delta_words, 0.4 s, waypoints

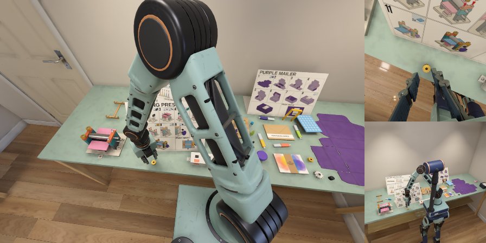R -163 677 270, 0 100 0, 83 0 55, 34. Base. Head 6 53. Camera 756, 0 80 60, 100 0 0

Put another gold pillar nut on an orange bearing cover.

R right 1 down 24 away 1 tipaway 0 B500500500
